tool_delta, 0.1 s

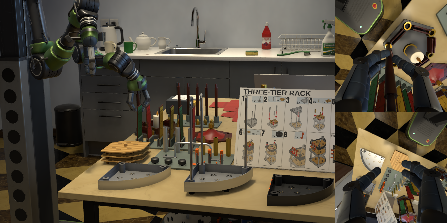R -275 279 1880, 0 100 0, -22 0 98, 45, tips 0 -31 145, 12 31 147, -12 31 147. L -136 521 2310, 6 100 2, 93 -6 37, 4, tips 0 10 144, 12 -11 146, -12 -11 146. Base. Camera 639, -1 22 97, 100 2 0

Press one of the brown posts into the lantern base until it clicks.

R500500500500500500501t500500500i500500499m500500499 L500500498500500500515t500509502i500493501m500493501 B500500500
